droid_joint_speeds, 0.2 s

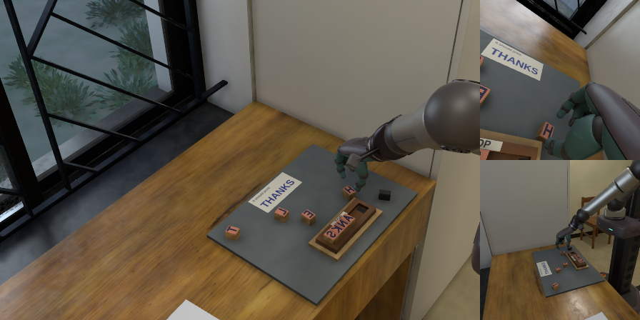R joints -65 54 -62 132 -44 -24 95, 463 29 65, 5 -1 -100, 94 -33 5, 20, tips 15 22 125, 15 71 125, 7 43 74, -10 40 66, -21 39 59. Torso joints 643. Camera -25 982 1040, 49 -58 -65, -79 -61 -6

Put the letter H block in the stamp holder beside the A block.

[0.08, 0.46, 0.14, -0.06, 0.39, -0.28, -0.05, 0.79, 0.000, 0.000, 0.000, 0.000, 0.000, 0.000, 0.000, 0.000, 0.000, 0.000, 0.000, 0.000, 0.000, 0.000, 0.000, 0.000]
